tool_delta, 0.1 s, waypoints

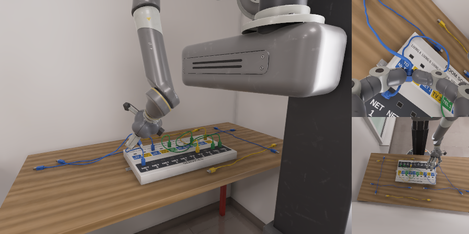R -157 264 747, -42 67 61, 47 -42 78, 7, tips 0 -18 159, 30 95 176, 0 12 161, -30 94 176. Base. Camera 404, 0 23 97, 100 1 0

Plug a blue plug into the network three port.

R479518498484502525493t500518488i500500499m500472481r500500500 B501500500
